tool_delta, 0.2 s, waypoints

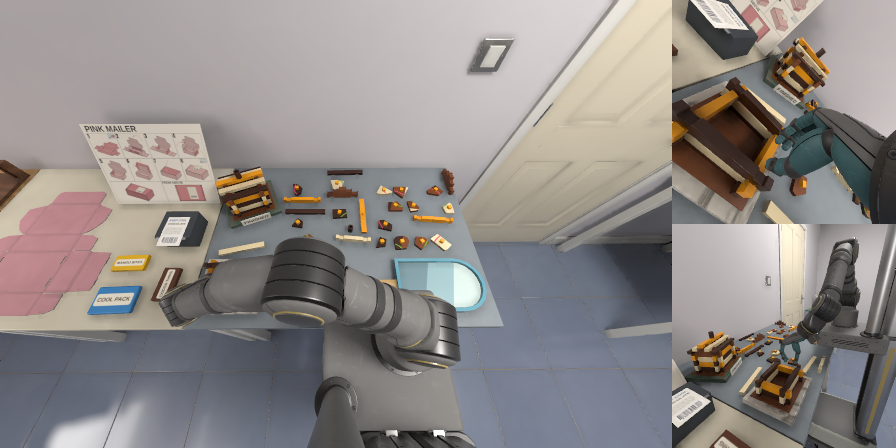R -294 632 203, 3 100 0, 1 0 100, 22, tips 13 22 105, 18 56 106, 4 57 105. Base. Head 0 58. Camera 745, 0 85 53, 100 0 0

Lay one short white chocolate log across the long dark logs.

R443531505500494502501t500501500i500500500m500500500 B500500500
